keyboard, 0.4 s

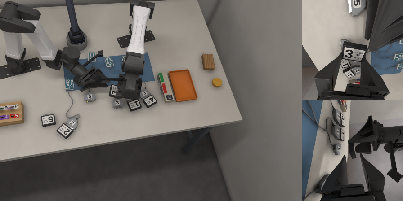R -34 1093 610, 79 18 -58, 20 -98 -3, 40. L 17 1101 575, -3 100 1, 11 -1 99, 54. Camera 1984, 13 89 44, 99 -15 0

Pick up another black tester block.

R> x5 L> a1 w2 x10
